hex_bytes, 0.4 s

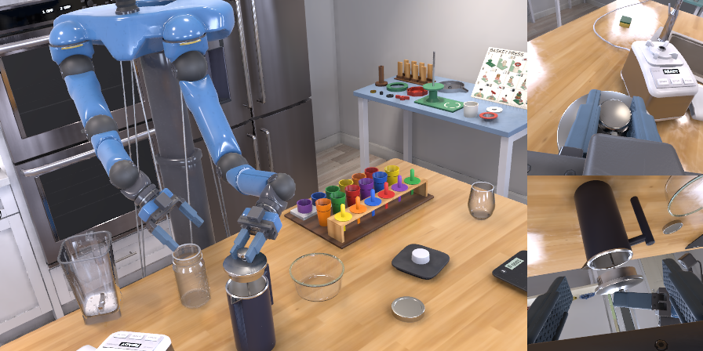R -285 761 1244, 66 67 -34, 55 -12 83, 94. L -134 765 1132, -47 33 -82, -86 1 50, 31. Base. Camera 1049, -5 44 89, 99 11 0

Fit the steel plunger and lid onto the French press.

8008008008008008000007B17FF81D800800800E4D800800800
